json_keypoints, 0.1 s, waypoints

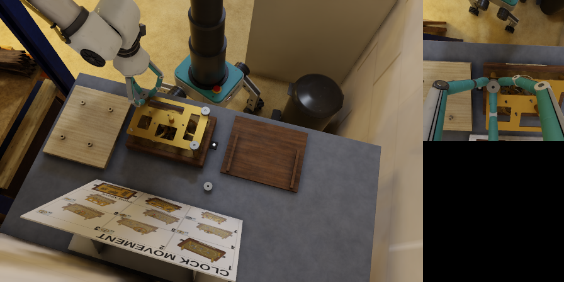R 145 -468 87, 0 -1 -100, 100 -9 0, 19, tips 0 -16 199, 13 8 199, -14 8 199. Base. Camera 573 -717 872, -23 30 -93, 79 61 0
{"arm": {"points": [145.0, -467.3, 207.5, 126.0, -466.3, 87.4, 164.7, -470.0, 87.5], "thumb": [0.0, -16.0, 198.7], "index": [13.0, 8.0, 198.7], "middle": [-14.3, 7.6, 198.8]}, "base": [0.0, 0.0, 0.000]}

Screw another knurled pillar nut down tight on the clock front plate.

{"arm": {"points": [145.2, -466.1, 206.8, 134.2, -462.5, 86.8, 156.4, -471.4, 86.8], "thumb": [0.0, -6.0, 195.2], "index": [1.0, 0.5, 194.1], "middle": [0.8, 0.1, 193.3]}, "base": [0.0, 0.4, 0.000]}
